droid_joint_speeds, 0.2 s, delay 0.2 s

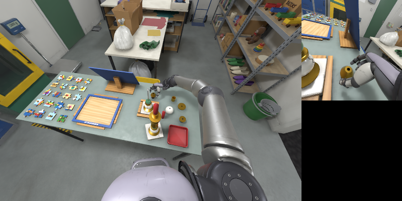R joints 84 25 51 48 -4 -43 -51, 595 -71 52, -31 40 -87, 79 61 0, 34, tips 13 7 105, 13 70 105, 5 37 57, -8 34 51. Torso joints 821. Base. Head -5 57. Camera 122 -8 681, 55 -5 -84, -9 -100 0

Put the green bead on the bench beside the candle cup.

[0.48, 0.29, -0.16, 0.91, -0.17, 0.13, 0.03, 0.57, 0.000, 0.000, 0.000, 0.000, 0.000, 0.000, 0.000, -0.002, 0.007, 0.000, 0.002, 0.006, 0.000, 0.000, 0.000, 0.00, 0.00, 0.00]
